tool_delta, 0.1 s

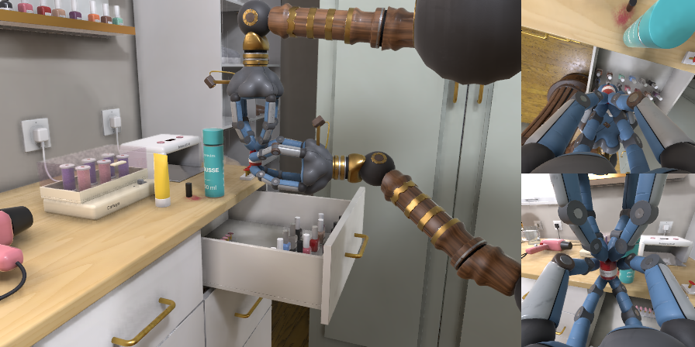R -6 233 1014, -99 0 15, 11 71 70, 25, tips 0 -34 179, 35 1 179, 0 11 180, -12 -1 180. L -12 178 1015, 0 100 0, -61 0 79, 3, tips 0 11 179, 11 0 179, 0 -12 179, -13 0 179. Camera 532, 0 24 97, 100 0 0

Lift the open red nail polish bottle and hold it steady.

R500500500500500500483t500508497i489499496m500489492r512500492 L500500500500500500497t499489493i485501491m500516491r516499491
